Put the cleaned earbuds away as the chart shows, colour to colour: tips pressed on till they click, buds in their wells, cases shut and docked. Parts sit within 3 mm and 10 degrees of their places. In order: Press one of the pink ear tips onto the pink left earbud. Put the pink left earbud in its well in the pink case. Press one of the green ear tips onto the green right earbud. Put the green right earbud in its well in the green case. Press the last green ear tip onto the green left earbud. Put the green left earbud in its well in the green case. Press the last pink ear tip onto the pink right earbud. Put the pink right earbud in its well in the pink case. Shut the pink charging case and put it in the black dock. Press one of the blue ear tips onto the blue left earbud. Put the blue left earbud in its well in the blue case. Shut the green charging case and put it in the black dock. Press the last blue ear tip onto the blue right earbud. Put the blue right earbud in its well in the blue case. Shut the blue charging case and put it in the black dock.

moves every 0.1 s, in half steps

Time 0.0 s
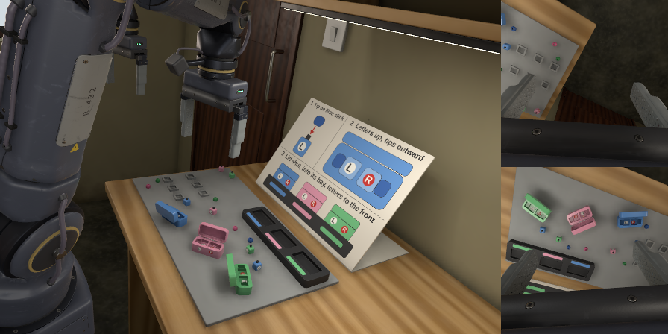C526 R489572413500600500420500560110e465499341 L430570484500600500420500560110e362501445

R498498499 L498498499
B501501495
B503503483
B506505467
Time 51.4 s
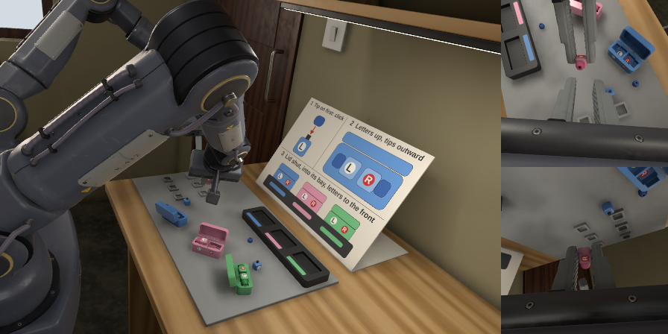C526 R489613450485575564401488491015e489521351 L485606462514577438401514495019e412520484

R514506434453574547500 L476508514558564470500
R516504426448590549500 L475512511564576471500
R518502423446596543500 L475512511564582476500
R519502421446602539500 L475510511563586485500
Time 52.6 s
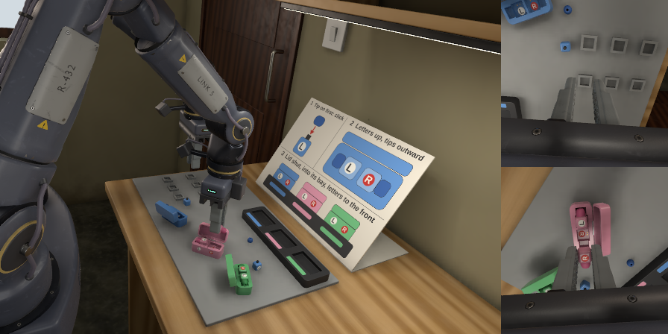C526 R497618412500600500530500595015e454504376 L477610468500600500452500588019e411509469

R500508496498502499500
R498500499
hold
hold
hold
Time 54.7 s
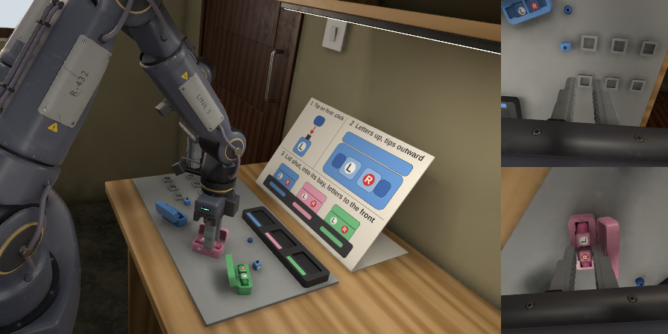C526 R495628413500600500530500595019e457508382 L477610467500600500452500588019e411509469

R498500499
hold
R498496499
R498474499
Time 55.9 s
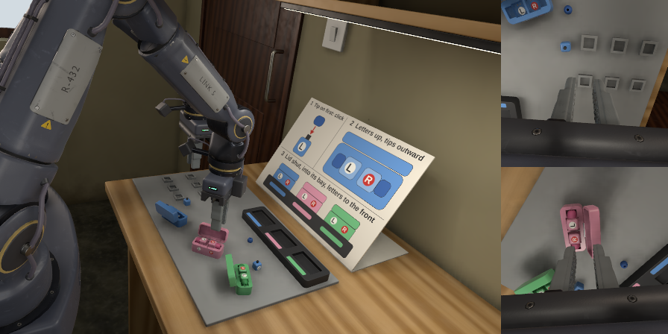C526 R498618416500600500530500595019e454506379 L477610467500600500452500588019e411509469

R498500499
hold
R497500514
R492502544
R492506560
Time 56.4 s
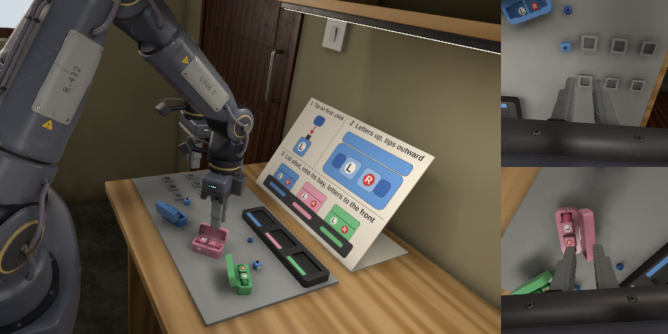C526 R497619419500600500530500595019e454507381 L477610467500600500452500588019e411509469

R499510555
R506516531502500501500
R505522512
R498518495
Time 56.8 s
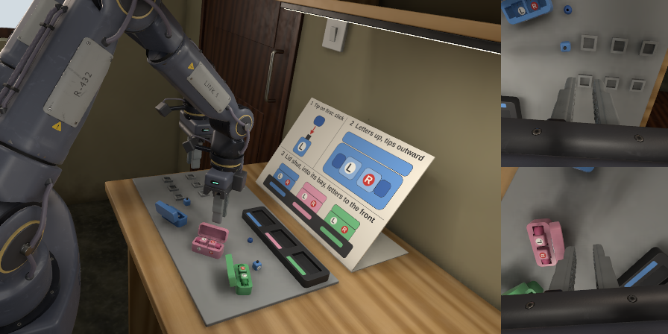C526 R498622427500600500530500595019e456511387 L477610468500600500452500588019e411509469

R494506483
R493494476
R492492473
R490494472
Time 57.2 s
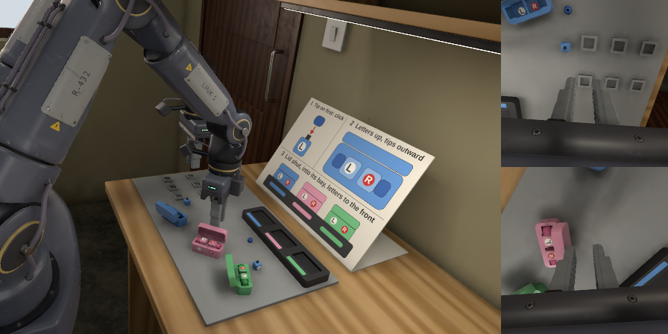C526 R497622423500600500530500595019e455509385 L477610467500600500452500588019e411509469

R490498472
R491504475
R493510476
R494512478
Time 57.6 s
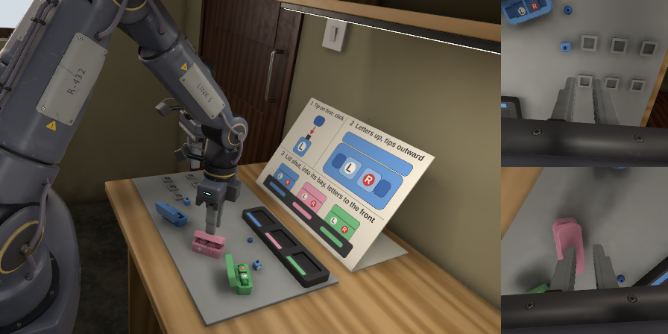C526 R495623418500600500530500595019e455508382 L477610467500600500452500588019e411509469

R495512484
R495506488
R496492491
R497484489500500500520
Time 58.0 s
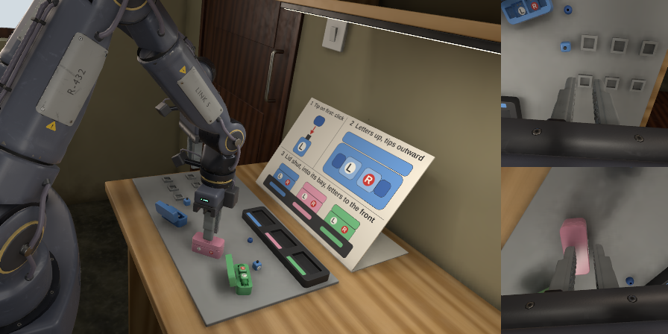C526 R494624416500600500530500595019e455507381 L477610468500600500452500588019e411509469

R494488485
R494496485
R496498491
hold
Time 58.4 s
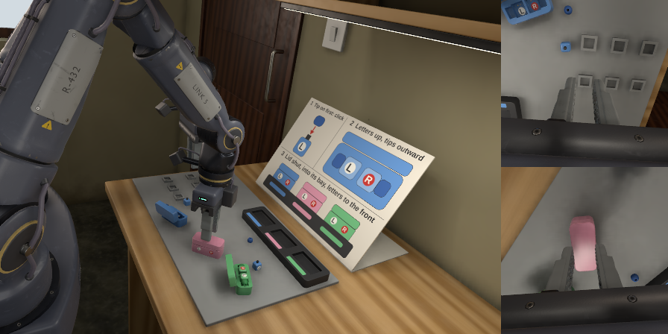C526 R494623413500600500530500595031e454506379 L477610467500600500452500588019e411509469

hold
hold
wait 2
R498514499
R499526497501500498500
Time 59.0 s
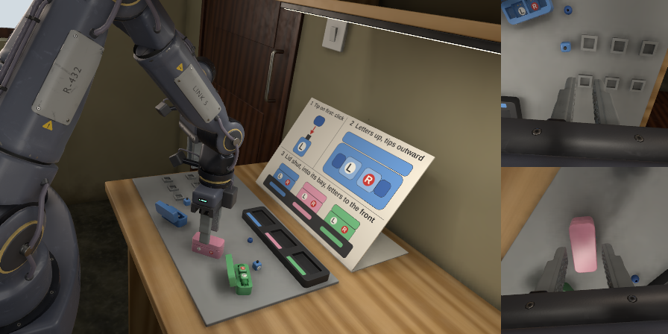C526 R494625413500600500530500595039e455506379 L477610467500600500452500588019e411509469

R499534497
R499530497
R498522499
R498512499500500500492
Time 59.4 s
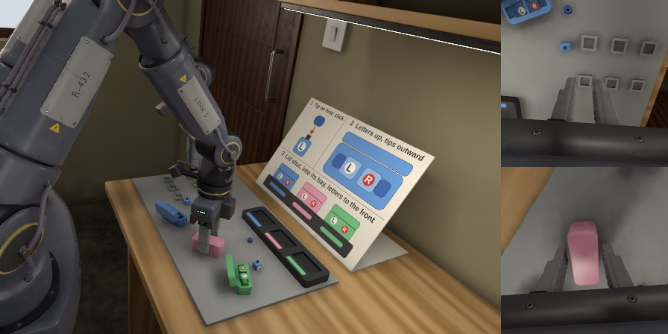C526 R494630413500600500530500595039e457509382 L477610467500600500452500588019e411509469

R498506499
hold
hold
R499498497500500500492
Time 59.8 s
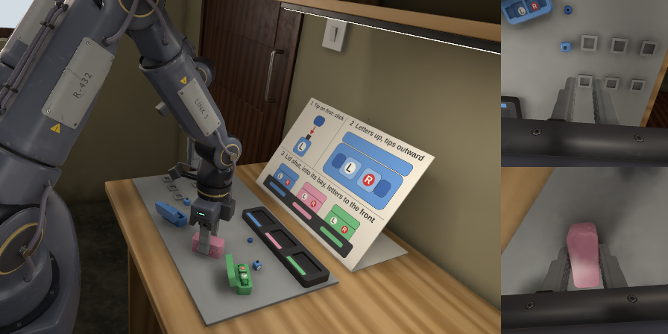C526 R494631413500600500530500595030e458509383 L477610467500600500452500588019e411509469

hold
R500494500
R504474500500502500500
R514454503500508500492
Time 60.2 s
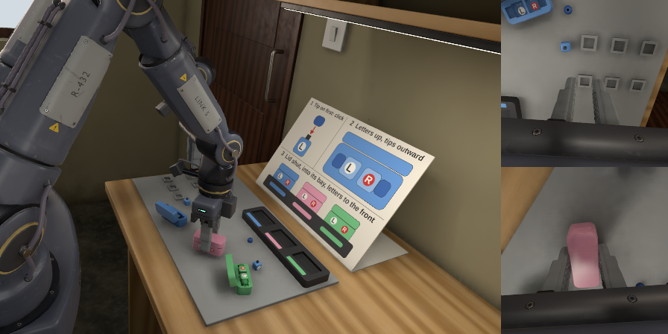C526 R495628413500600500531500595029e457509382 L477610468500600500452500588019e411509469

R547452510500524500500
R581464520500540500500
R609482526500554500500
R621494528500562500500
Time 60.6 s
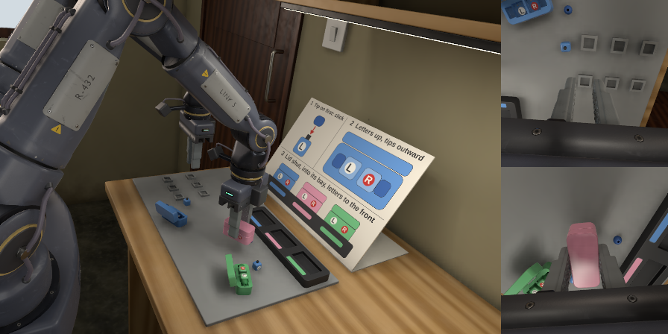C526 R512622418500600500558500581029e460511384 L477610468500600500452500588019e411509469

R626500529501564498500
R622498527501560498500
R596498521501548498500
R565498515501532498500
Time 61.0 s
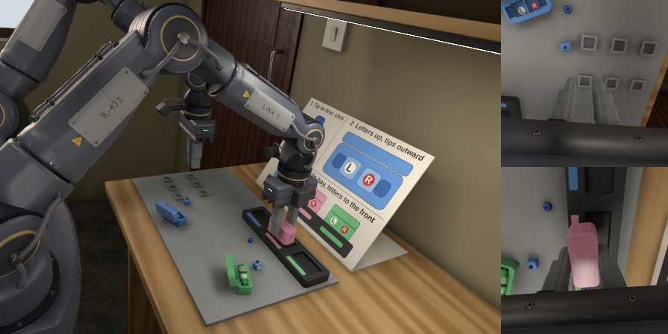C526 R534622422500600500585501553029e472524392 L477610468500600500452500588019e411509469

R532498509501516498500
hold
hold
hold
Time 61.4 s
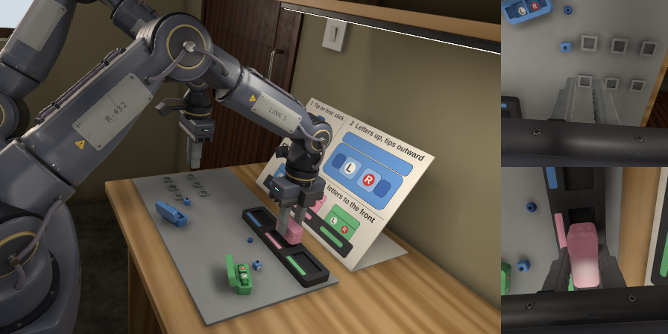C526 R537622423500600500587500550029e474527393 L477610467500600500452500588019e411509469

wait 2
R492506510
R488514518500502500500
R490518515
R495514504
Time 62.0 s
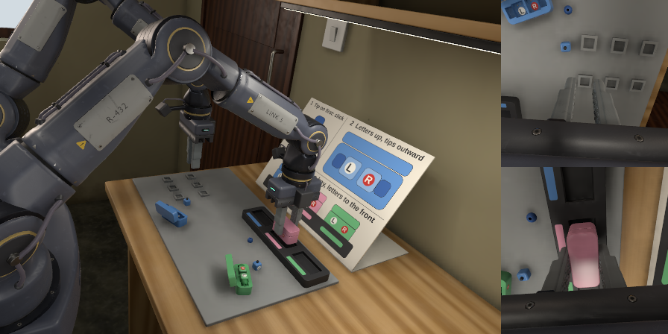C526 R536624426500600500587500549029e473528395 L477610468500600500452500588019e411509469

R498512499
R498510499
R498510499
R498510499
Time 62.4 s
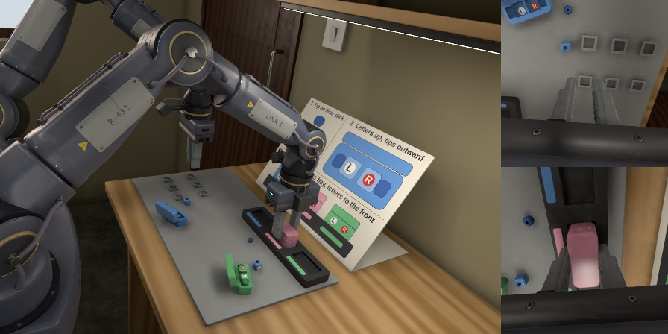C526 R536627426500600500587500549029e474530396 L477610467500600500452500588019e411509469

R498506499
hold
hold
R498498499500500500510
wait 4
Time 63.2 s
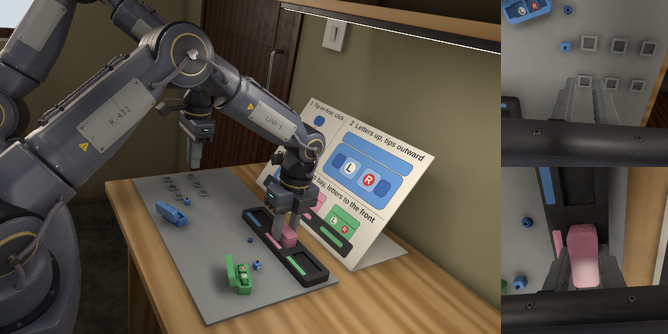C526 R536628426500600500587500549029e474530396 L477610467500600500452500588019e411509469

hold
hold
hold
R499496497
R499474497
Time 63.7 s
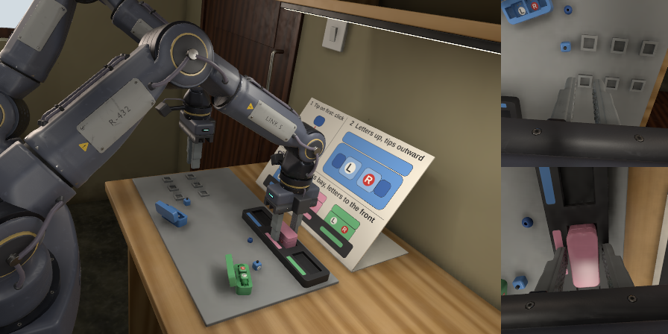C526 R536628426500600500587500549039e474530396 L477610467500600500452500588019e411509469

R498452499
R494446499
R485456498500498500480e480480498
R461474497500494500500
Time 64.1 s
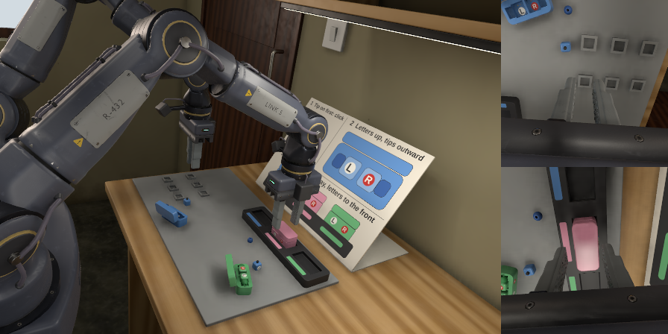C526 R535619426500600500587500549039e471526394 L477610467500600500452500588019e411509469

R435492498500492500500
R419514498500492500500
R420532499500492500500
R445544499500494500500
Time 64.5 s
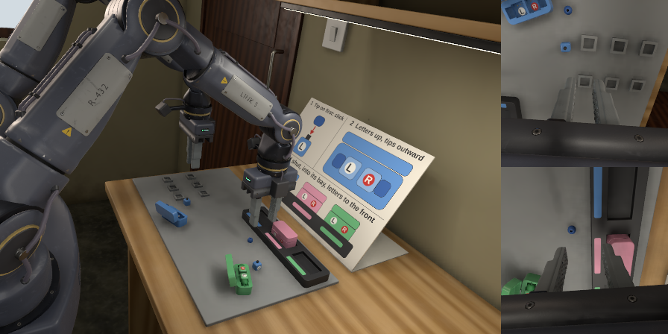C526 R520621426500600500584500554039e463519394 L477610467500600500452500588019e411509469

R471546498500496500500
R492530498
hold
hold
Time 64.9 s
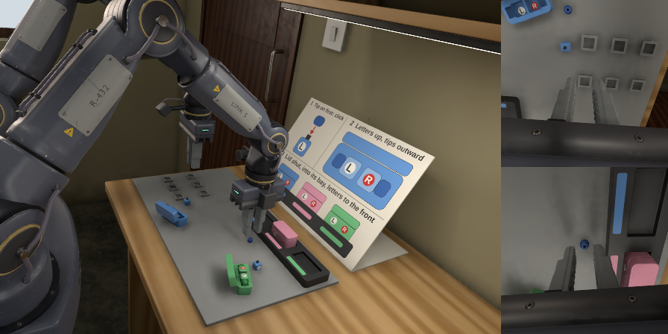C526 R517627426500600500583500556019e462520396 L477610468500600500452500588019e411509469

hold
R498498499
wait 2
R498510499
R498520499
R498526499
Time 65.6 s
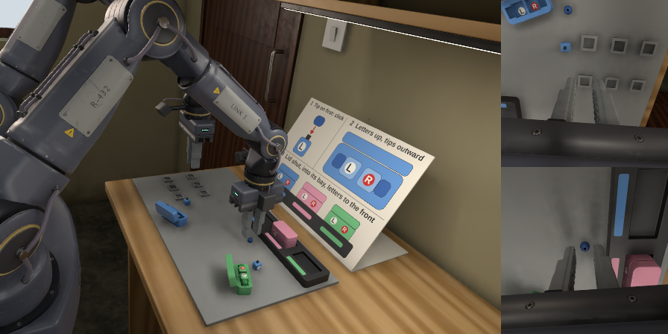C526 R517629426500600500583500556019e463521396 L477610467500600500452500588019e411509469

R501520498
R499514497
R498508499500500500496
hold
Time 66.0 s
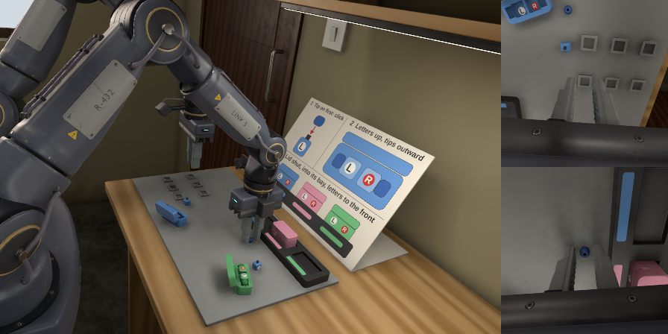C526 R517633426500600500583500556019e464523397 L477610467500600500452500588019e411509469

hold
hold
R499498497500500500496
hold
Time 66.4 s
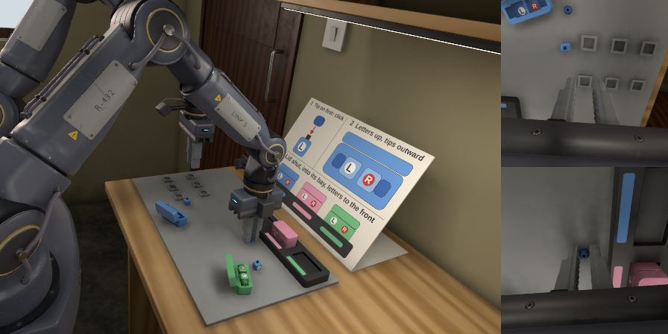C526 R517633426500600500583500555012e464523397 L477610467500600500452500588019e411509469

R498498499500500500497
hold
R500494496
R504474477
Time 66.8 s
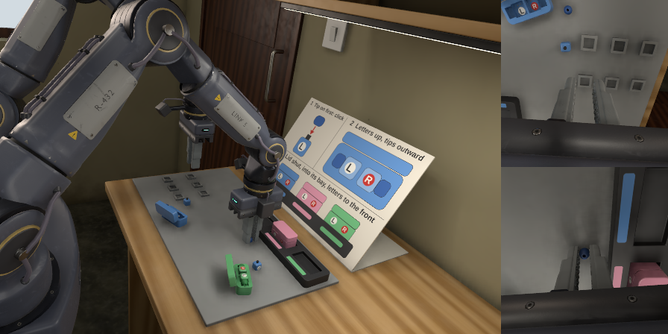C526 R517633426500600500583500556011e464523397 L477610468500600500452500588019e411509469

R508452452
R513444418
R519454396
R518478402
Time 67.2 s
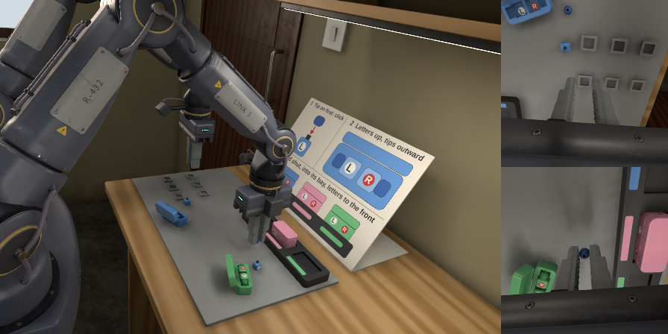C526 R520623411500600500583500556011e464515387 L477610467500600500452500588019e411509469

R511500431
R506508464
hold
R499500497
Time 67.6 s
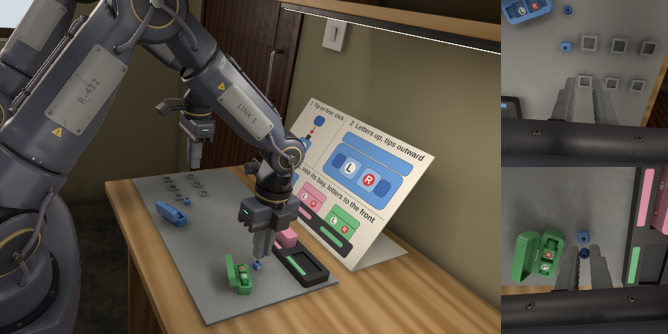C526 R521624402500600500583500555011e466513382 L477610467500600500452500588019e411509469

hold
R497500501500500500494
R493510505500500500494
R490520510500500500494
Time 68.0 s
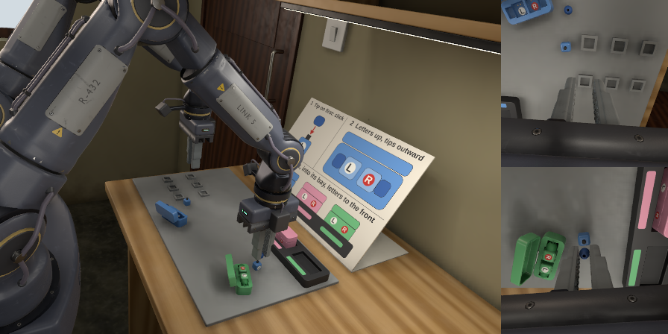C526 R521625403500600500583500556011e466513383 L477610467500600500452500588019e411509469

R491520509
R496514503
R498512499
R499510497
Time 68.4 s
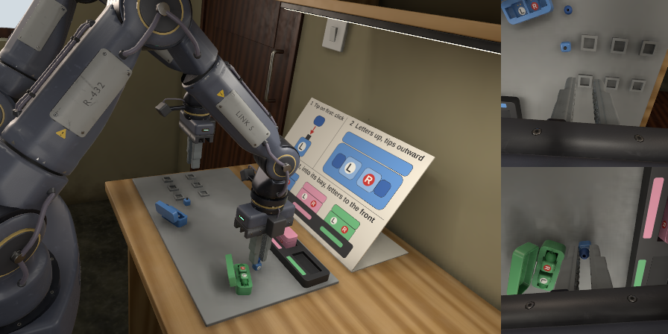C526 R520628404500600500583500555011e467515384 L477610467500600500452500588019e411509469

R500506500
hold
hold
hold
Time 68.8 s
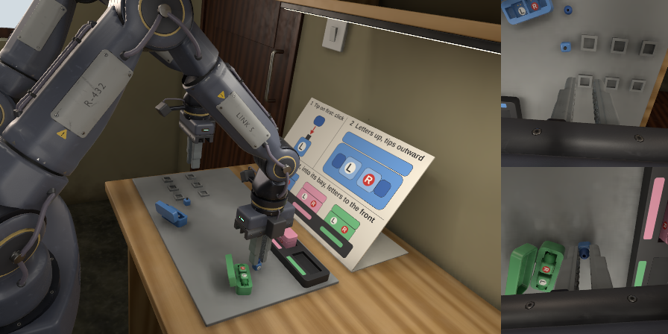C526 R520629404500600500583500555011e467515385 L477610467500600500452500588019e411509469

R498506499
R497510496
R497514496
R496516495
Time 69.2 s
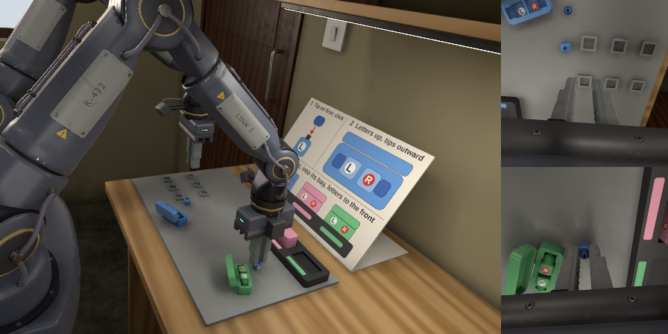C526 R520629404500600500583500555011e468515385 L477610467500600500452500588019e411509469

R496516495
hold
R497502498
R497490498500498500500 L500498496498504499500
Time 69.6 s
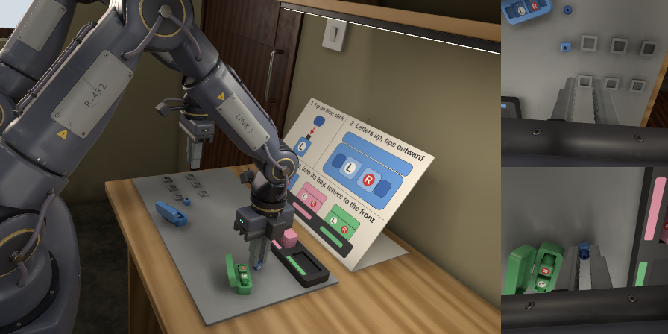C526 R520630404500600500583500556011e468516385 L477610467500600500452500588019e411509469

R496468500502494501500 L503496486492516498500
R495442502504488500500 L508494473487534495505
R489420508511462501500 L519494453477562487500
R479414513518432501500 L527494435468586480500e501532551
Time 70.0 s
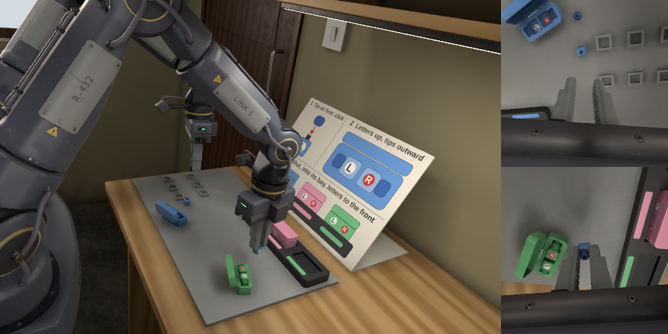C526 R519618405499600505571497570011e464510379 L480609461504599487482513597019e411510472

R470436518526410498500 L532492426464598471500
R466470520531398494500 L533490424464600462500
R468492521534396489500 L534488425466596454500
R468496521535396483500 L532488426469594449500
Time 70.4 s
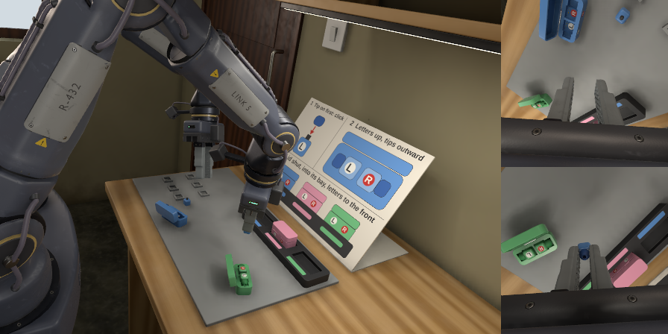C526 R512611409495597525509476597011e466505361 L487607445511590458553530579024e411519484

R465496522538396477500 L533488424469592440500
R465496522539398471500 L532488426472586434500
R466494520539400467500 L528494433477570439500
R466494520540402461500 L523502437482554449500
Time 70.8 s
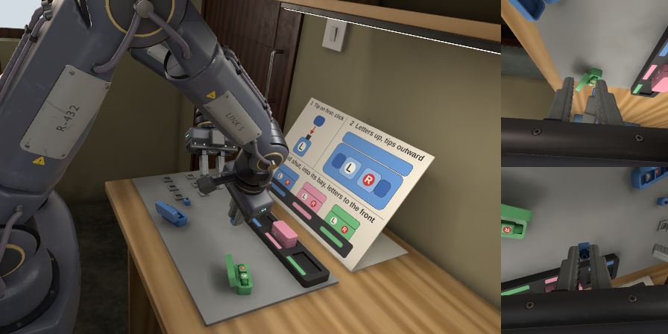C526 R506611414490589544439459568011e471506347 L493606431516575435594508532024e415534496

R466494520543406455500 L515510453490528469500
R466496520545408452500e527522447 L509512468496512486500
R466494520545412447500e529526448 L502508485
R468494521544418445500e535534446
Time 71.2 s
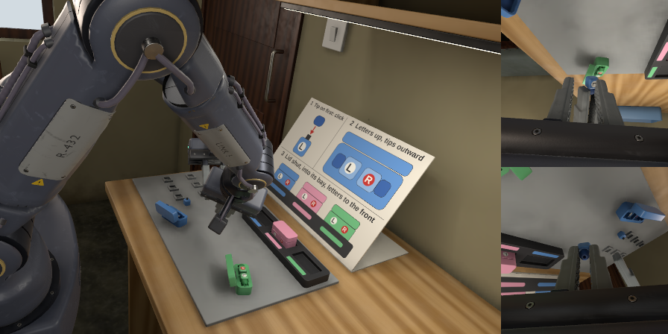C526 R499610418485577562403478504011e476510335 L495608425517571432597500523024e418540497

R476494514534440455500e531532453
R482496508525458468500 L497500501
R488496505512478482500
hold
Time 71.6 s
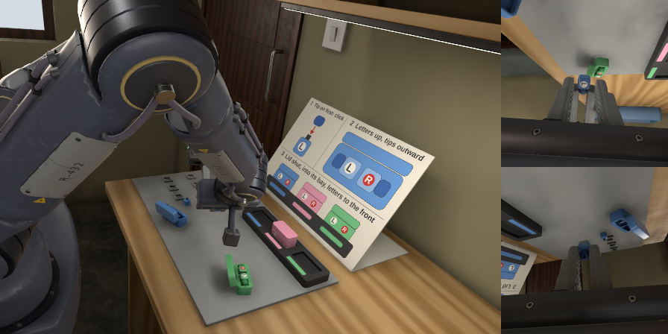C526 R496609420483571569403499477011e480515328 L495608426517571432597500524024e418540498

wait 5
R497500501
hold
hold
hold
